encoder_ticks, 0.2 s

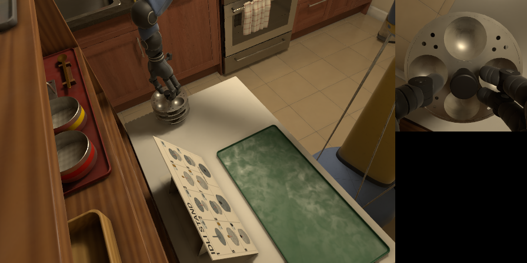R joints 82 72 -107 81 -65 1 -6, 668 -741 151, 0 0 -100, -27 96 0, 42, tips 0 -33 176, 15 32 178, -15 32 178. Torso joints 891. Camera 1028 28 912, -33 -52 -79, -76 64 -11
2976,2864,832,2964,1312,2061,1982,42,0,-33,176,15,32,178,-15,32,178,891

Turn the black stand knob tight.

2997,2862,803,2970,1321,2062,1708,42,0,-32,176,15,32,178,-15,31,178,890
